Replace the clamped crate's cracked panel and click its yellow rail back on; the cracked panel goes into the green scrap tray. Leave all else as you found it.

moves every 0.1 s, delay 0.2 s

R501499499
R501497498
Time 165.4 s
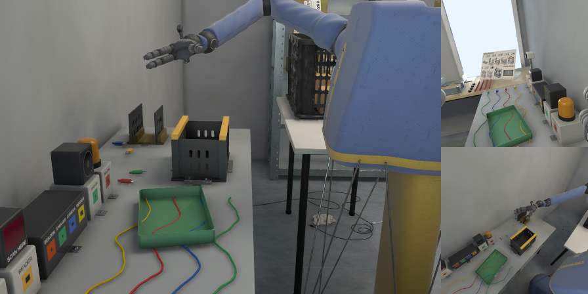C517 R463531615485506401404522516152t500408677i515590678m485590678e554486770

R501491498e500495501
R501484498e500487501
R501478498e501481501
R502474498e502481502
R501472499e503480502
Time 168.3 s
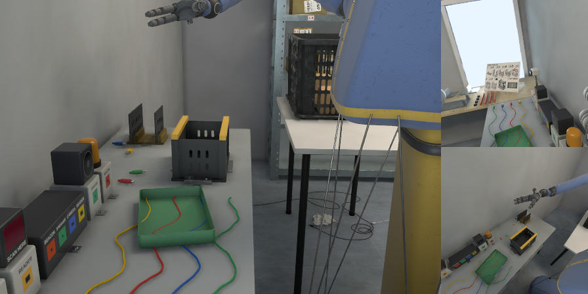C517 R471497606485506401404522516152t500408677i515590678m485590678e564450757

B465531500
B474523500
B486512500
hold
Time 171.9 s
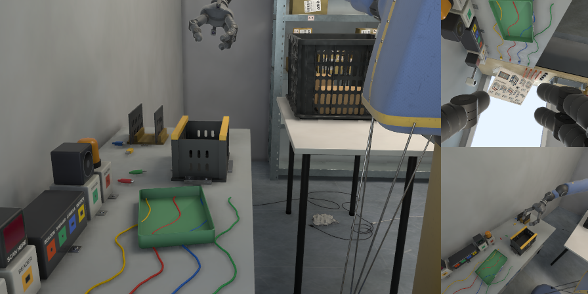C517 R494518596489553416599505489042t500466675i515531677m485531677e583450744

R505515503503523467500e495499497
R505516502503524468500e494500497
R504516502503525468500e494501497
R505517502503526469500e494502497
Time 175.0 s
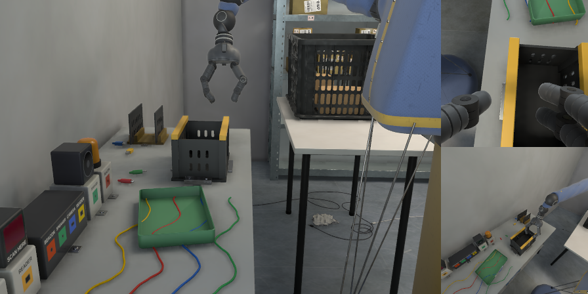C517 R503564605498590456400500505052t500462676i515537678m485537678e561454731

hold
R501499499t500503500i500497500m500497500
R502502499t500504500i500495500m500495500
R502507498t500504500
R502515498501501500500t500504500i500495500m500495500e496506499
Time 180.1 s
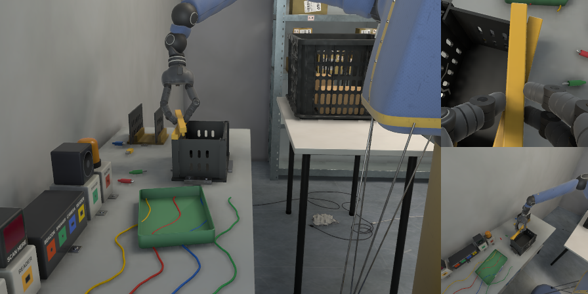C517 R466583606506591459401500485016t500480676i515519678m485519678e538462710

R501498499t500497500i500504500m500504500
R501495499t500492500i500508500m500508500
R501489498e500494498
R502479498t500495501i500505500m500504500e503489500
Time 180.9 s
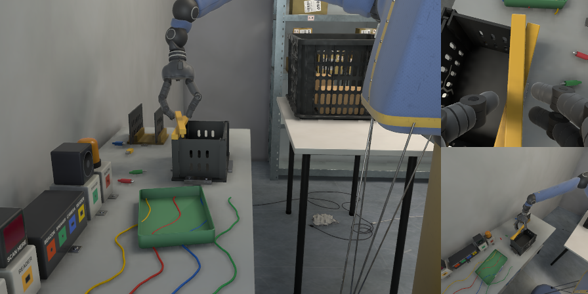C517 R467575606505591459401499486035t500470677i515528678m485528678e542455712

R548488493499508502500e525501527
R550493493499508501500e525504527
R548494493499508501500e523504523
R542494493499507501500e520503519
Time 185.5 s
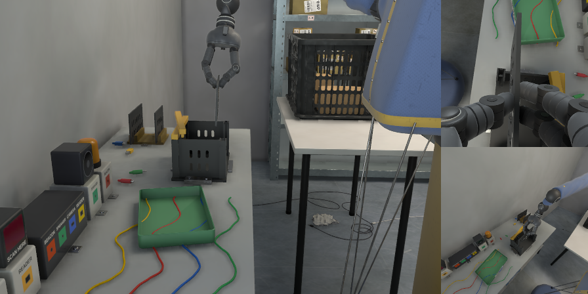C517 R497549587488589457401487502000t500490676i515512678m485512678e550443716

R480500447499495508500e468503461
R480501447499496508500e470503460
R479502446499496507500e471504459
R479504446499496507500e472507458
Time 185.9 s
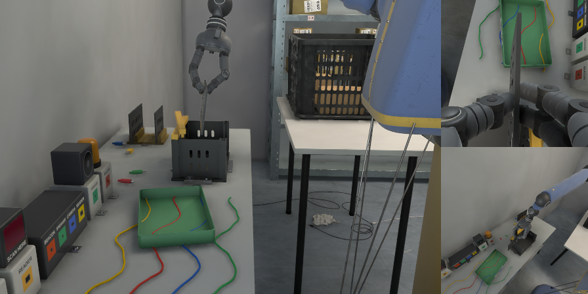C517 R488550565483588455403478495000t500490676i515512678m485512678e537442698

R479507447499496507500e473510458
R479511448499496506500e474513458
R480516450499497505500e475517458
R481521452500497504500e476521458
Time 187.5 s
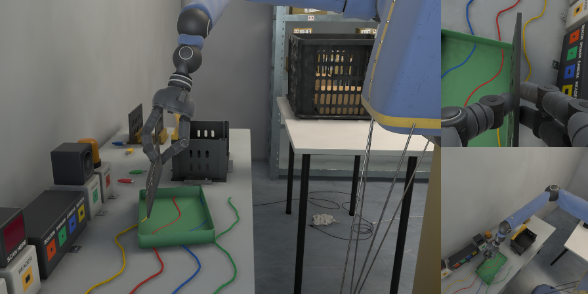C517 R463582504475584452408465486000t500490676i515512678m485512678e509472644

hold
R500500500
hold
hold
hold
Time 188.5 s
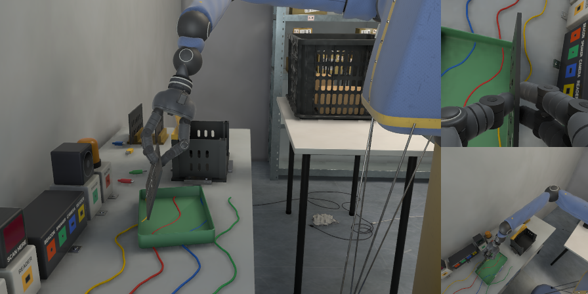C517 R463585504475584452408465486000t500490676i515512678m485512678e508475644

R500521498499501501500e498517497
R500516498
R501509499
R501503499
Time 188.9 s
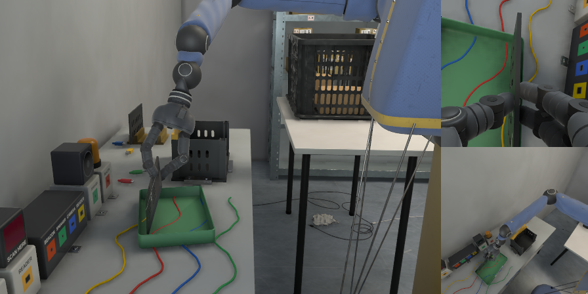C517 R463594504474584452408464487000t500490676i515512678m485512678e508481644

hold
hold
hold
hold
hold
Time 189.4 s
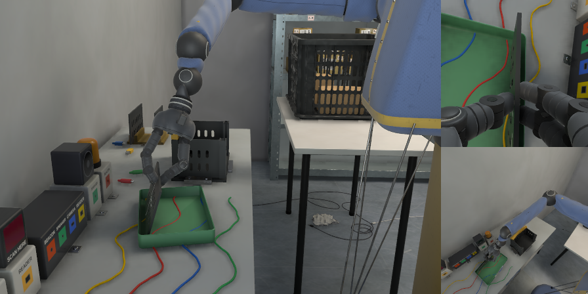C517 R462596504474584451408464487000t500490676i515512678m485512678e508482644

R502499498
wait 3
Rt500515493i500488495m500487495
Rt500501500i500499500m500499500
Rt500499500i500501500m500501500
R501500499t500498500i500503500m500503500
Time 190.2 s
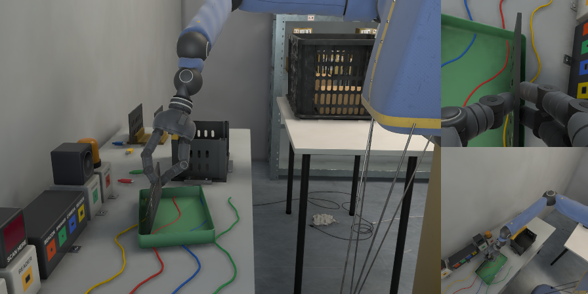C517 R463596504474584451408464487000t500490677i515512678m485512678e508482643

R504503499t500497499i500503499m500503499
R508506499t500491499i500508499m500508499
R512510500t500481500i500515500m500515500
R513511500t500485500i500512500m500512500
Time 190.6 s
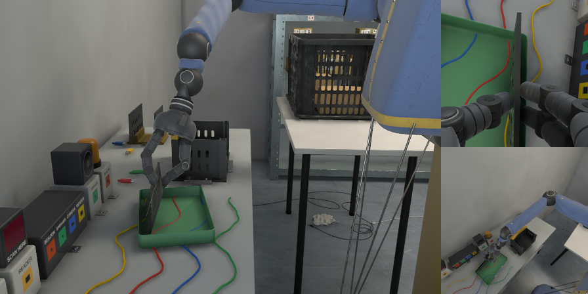C517 R464597504474584451408464487008t500485676i515516678m485516678e508483644

R513513500e500508501
R512514500i500502500
R511515500
R510516500
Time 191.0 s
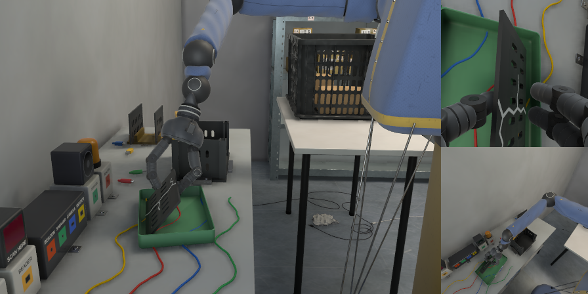C517 R469603504474583451408464487034t500471676i515528678m485528678e508486644

R509515501
R510514501e500509500
R513508501
R517501501
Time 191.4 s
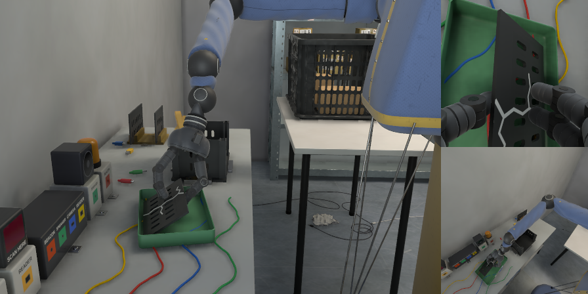C517 R473610505474584451408464487035t500470676i515528678m485528678e508491645

R519496502
R517491502
R511477501e500484503
R505463499e501471502
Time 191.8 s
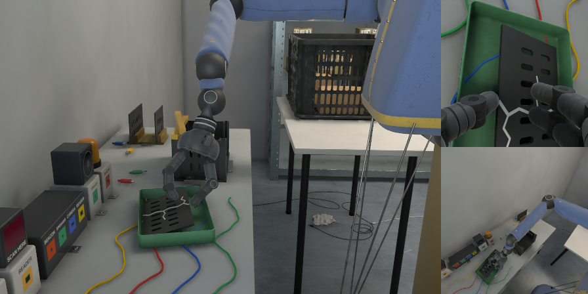C517 R480609506474583451408464487035t500470676i515528678m485528678e508491647

R501450498e502466503
R501444498e504464506
R499441500e505462505
R499442502e506464506
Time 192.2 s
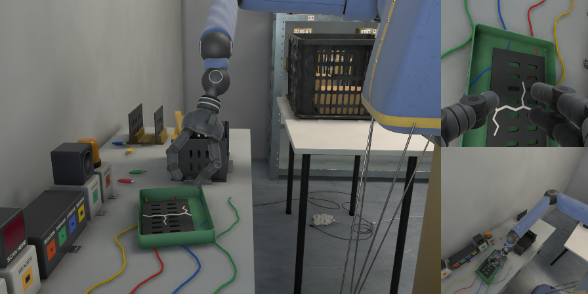C517 R481590506474583451408464487035t500470676i515528678m485528678e509477649

R495445511501500499500e509465517
R492454523501501498500e511471525
R487470537500501498500e513482537
R482485548500501497500e513495543
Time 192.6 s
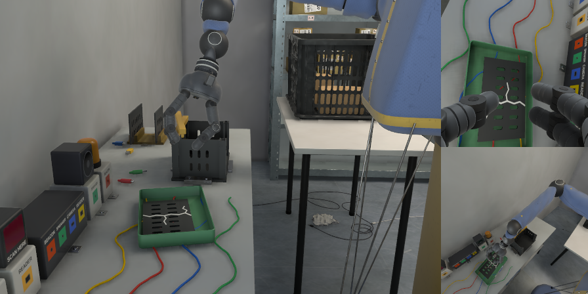C517 R479568511475584452407465487035t500470676i515528678m485528678e513462655

R480496553500502497500e514502546
R480500553500502497500e514505543
R481501552500502497500e515505541
R481501552501502497500e516504540
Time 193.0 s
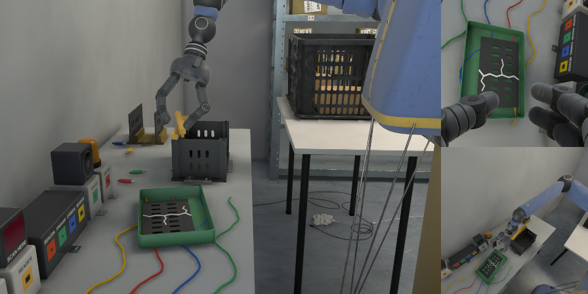C517 R470565533477585452406468490035t500470676i515528678m485528678e518460674

R481501553501502497500e517503538
R481500552500502497500e517504535
R481500553500502497500e517505533
R480501553501502497500e516504529
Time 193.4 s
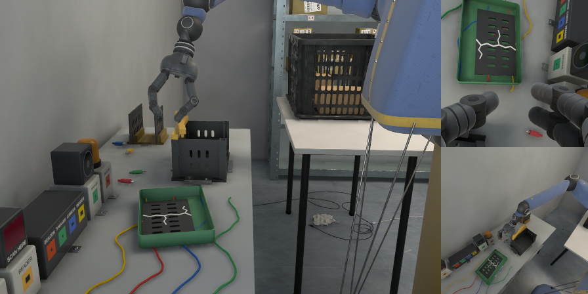C517 R462565555479586453404472492035t500470676i515528678m485528678e525461690

R480501553501502497500e517503529
R481500552500502497500e516502525
R481500552500502497500e516502524
R481500553501502498500e515503522
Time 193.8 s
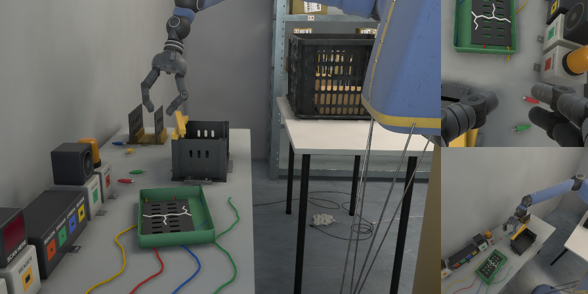C517 R453566578481587453403476495035t500470676i515528678m485528678e532462702

R481501553501502498500e513502518
R480500553500502497500e512501516
R480500553500502497500
R480500553501502497500
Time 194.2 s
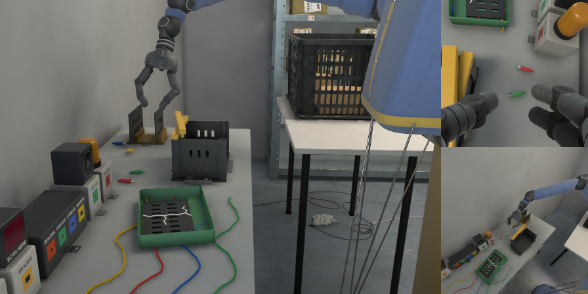C517 R444567601484587454402480497035t500470676i515528678m485528678e539462710

R481500552501502497500e506502508
R481500552501502498500e505501506
R481500552501502498500e503502504
R481500552501502497500e500501500
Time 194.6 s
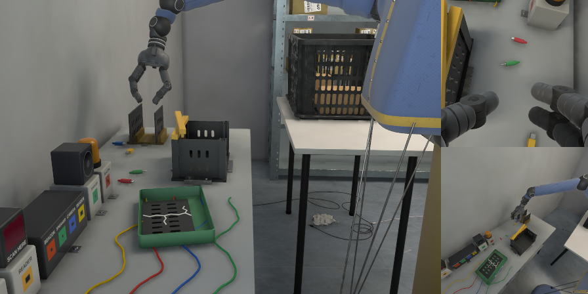C517 R435567624486588455401484500035t500470676i515528678m485528678e542462715

R480499553500503497500e498501498
R480499552500503498500e495502495
R481500552501502498500
R481500552501502497500
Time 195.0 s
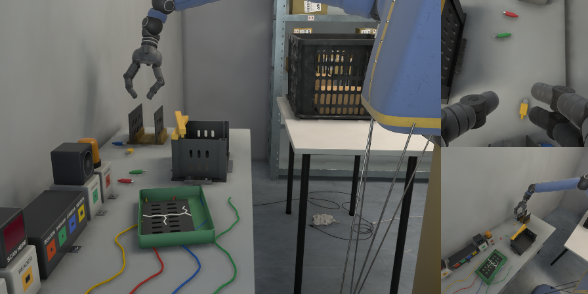C517 R427568646488588455401488503035t500470676i515528678m485528678e543462715

R481500552501502497500
R481500550501502498500
R484499543501502498500e483505480
R488499536501502498500e482505478
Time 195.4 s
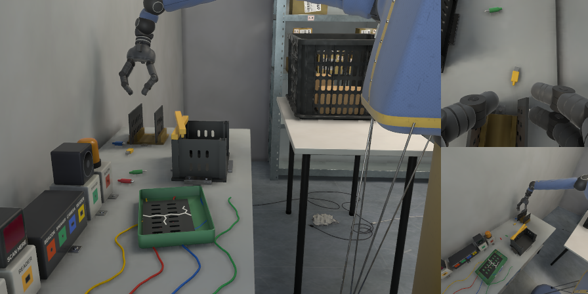C517 R418569669491589455400492506035t500470676i515528678m485528678e538464711

R491498526e485506482
R494499517
R498499508
hold
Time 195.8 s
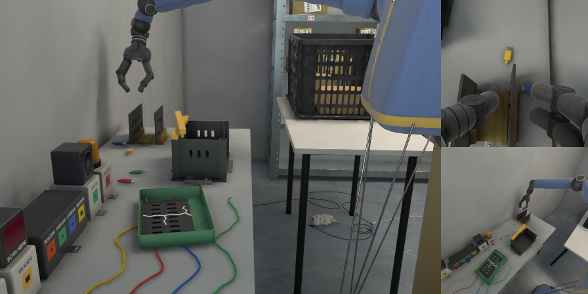C517 R413569681492589455400494507035t500470676i515528678m485528678e534464705

hold
hold
hold
R501503500t500504500i500497500m500496500
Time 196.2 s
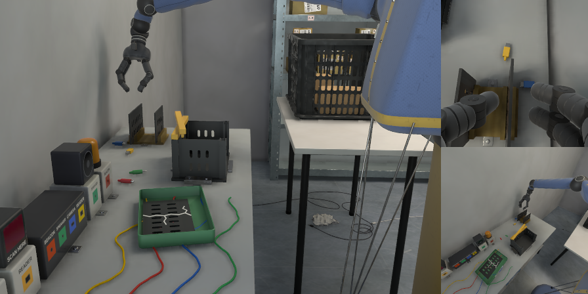C517 R413569682492589456400494507035t500470676i515528678m485528678e534464705

R501508502i500496500
R502516505t500504500m500496500
R502523507500501500500t500504500i500496500m500496500
R502531510t500504500i500496500m500496500
R502536511t500504500i500496500m500496500
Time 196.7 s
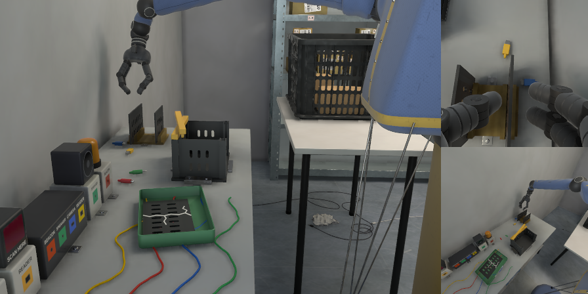C517 R413574684492589456400494507027t500474676i515524678m485524678e533469705

R502534508t500504500i500496500m500496500
R502530503t500504500i500496500m500496500
R502519500t500504500i500496500m500496500
R502511499t500504500i500496500m500496500
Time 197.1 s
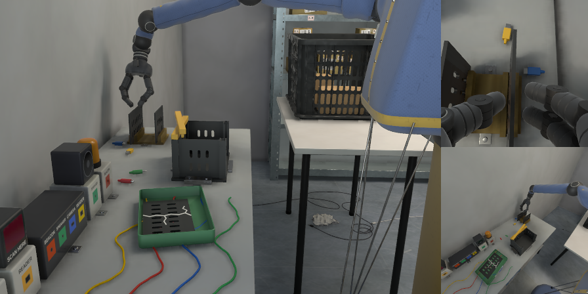C517 R413589688492589456400495508018t500479676i515520678m485520678e531479705

R502504499t500504500i500496500m500496500
Rt500504500i500496500m500496500
Rt500504500i500496500m500496500
Rt500504500i500496500m500496500
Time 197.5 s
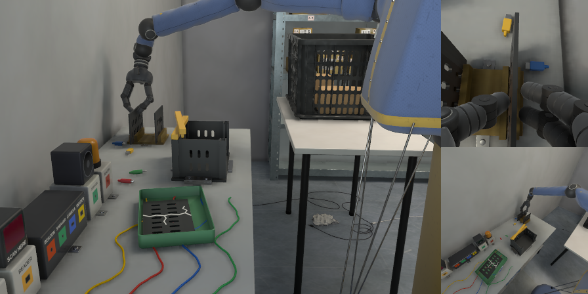C517 R413594688491589456400494508008t500484676i515515678m485515678e531481705

Rt500504500i500496500m500496500
Rt500499500i500496500m500501500
Rt500510496i500493497m500492497
Rt500521489i500485492m500484492
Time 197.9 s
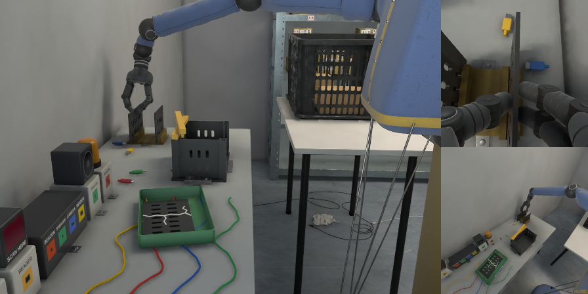C517 R413594688491589456400494508002t500487677i515512678m485512678e531481705

Rt500530482i500478488m500477488
Rt500528483i500479489m500478489
Rt500528484i500478489m500478489
hold
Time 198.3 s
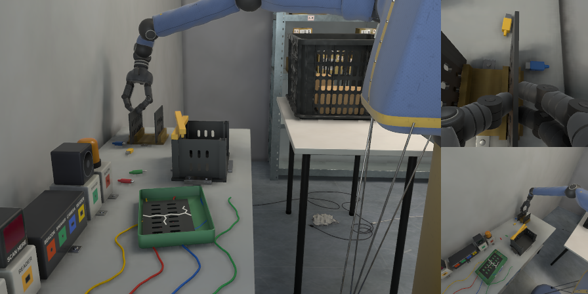C517 R413594688491589456400494508000t500489675i515510677m485511677e531481705

R502497498
hold
hold
R502498499
hold
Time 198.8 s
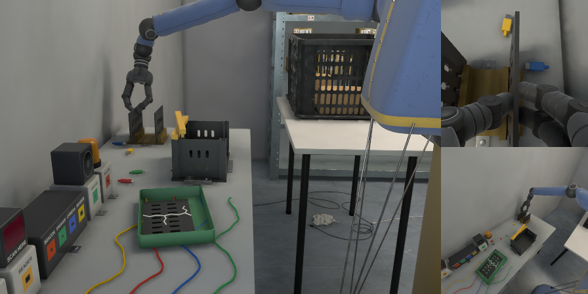C517 R413594688491589456400494508000t500489675i515510677m485511677e531481705

hold
R502493498e496499493
R502486498
R502475499
R501466499
R501456499
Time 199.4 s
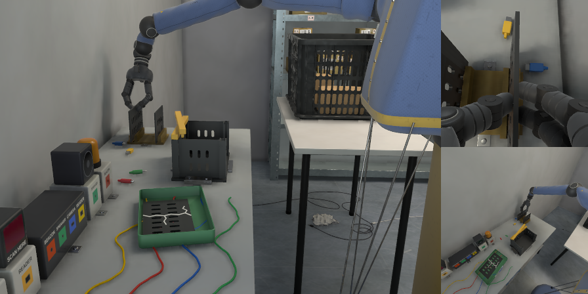C517 R413589688491589456401494508000t500489675i515510677m485511677e532476706

R502449498
R502444499
R502444498
R507447493
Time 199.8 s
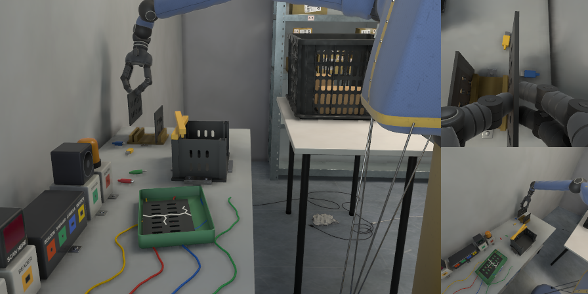C517 R413569688491589456401494508000t500489675i515510677m485511677e535465707

R514452486
R527466477
R537481468
R542492463499500499500
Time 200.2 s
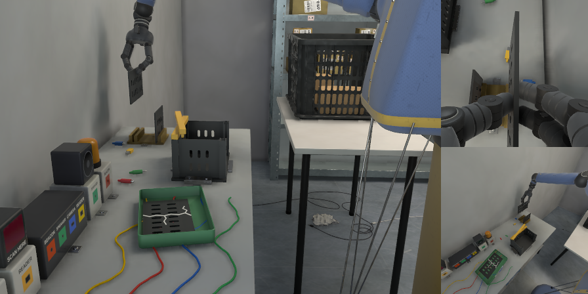C517 R419550683491589456401494508000t500489675i515511677m485511677e542454711

R543497461
R542499460e524505525
R542500459499499499500e522503521
R542499459e520505519
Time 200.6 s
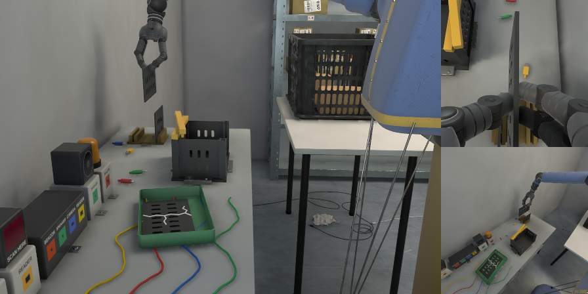C517 R436548668491589456401494509000t500489675i515511677m485511677e555453725

R543500459e518509518
R543499460498500500500e517508516
R543500460e516507514
R542499461e514506512
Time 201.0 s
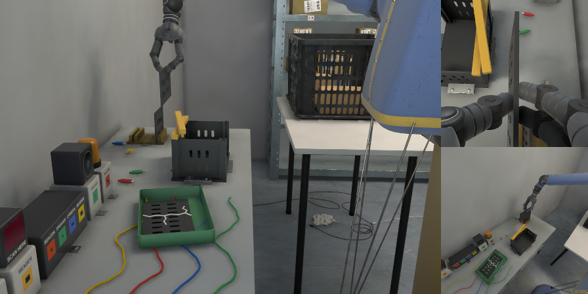C517 R454548652491589455401494509000t500489675i515510677m485511677e564455733

R542499461499499499500e511507510
R542499460e509507509
R543500460498499499500e508506507
R542499460e507504506
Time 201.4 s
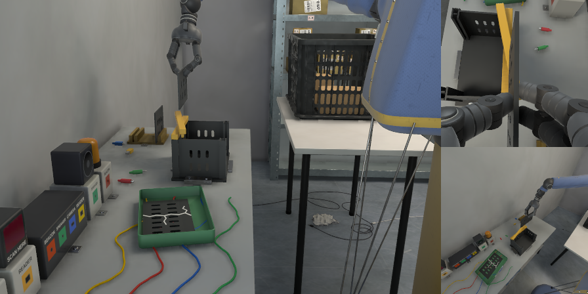C517 R471548636491589455401494508000t500489675i515510677m485511677e569456738

R542499460e505504505
R542499460e502504503
R542499461e501503502
R541501462499500500500e499503500
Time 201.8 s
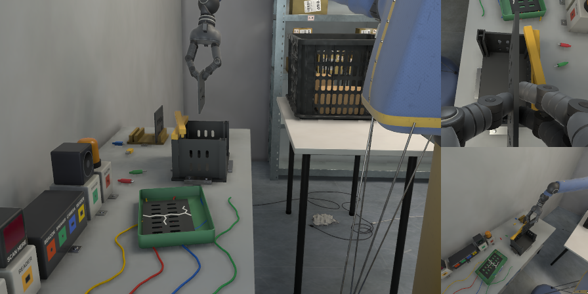C517 R489548620491588453401494508000t500489675i515510677m485511677e571457739

R538505464e497505500
R527515475e495510500
R514524487e495516501
R505523495e497515502
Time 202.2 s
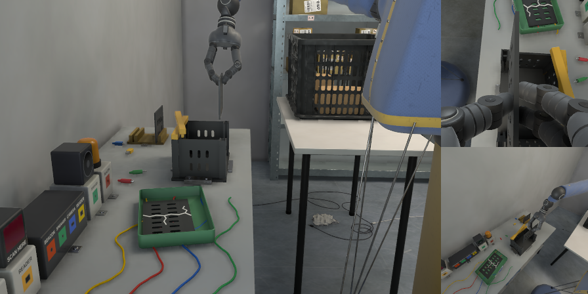C517 R504551607490588453401494509000t500489675i515510677m485511677e569458738

R502516498e499513503
R501506499e501506503
hold
hold
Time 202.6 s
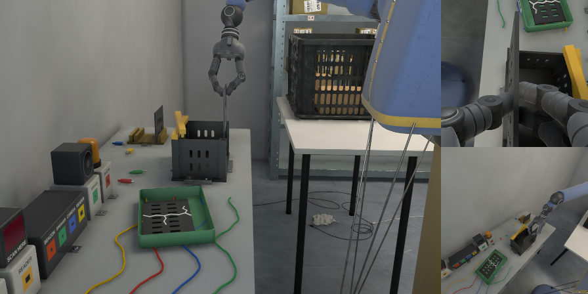C517 R505559606491587452401494508000t500489675i515510677m485511677e567462738

hold
hold
hold
R500499499
R500500499
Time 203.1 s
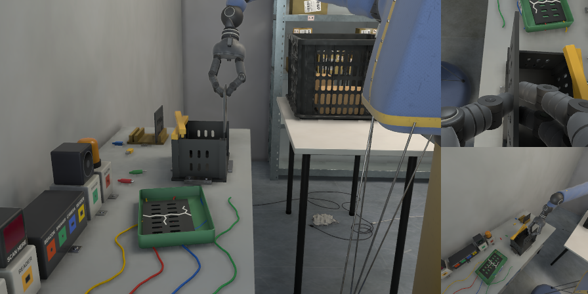C517 R505559606491587452401494508000t500489675i515510677m485511677e567462738

hold
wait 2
R501500498
R501502499499501501500
R501504499
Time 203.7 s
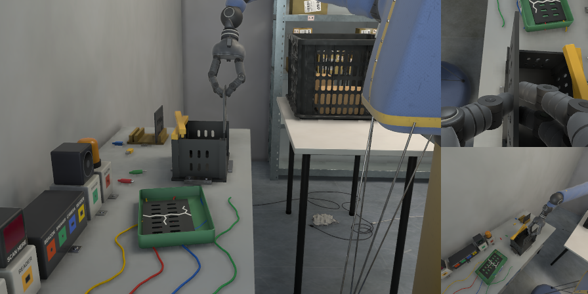C517 R504559606491587452401494508000t500489675i515510677m485511677e567462738

R501504500499501501500
R501504499
R501505499
R501504499
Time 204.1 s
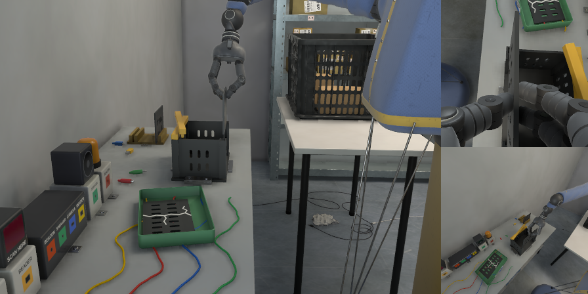C517 R504561606489587451401493510000t500489675i515510677m485511677e568464739

R501502501
R501502502501500500500
R501503500
R501504497502500500500
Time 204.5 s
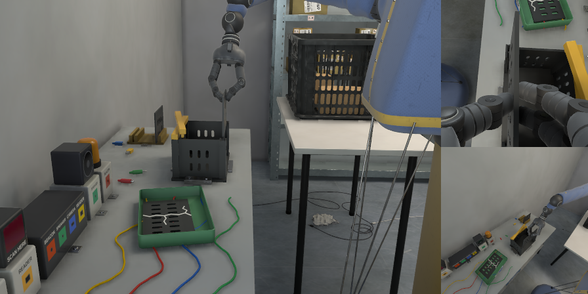C517 R504563607489587451401493510000t500489675i515510677m485511677e568465739

R501504496503500500500
R501504495
R500504496502500500500
R501504497
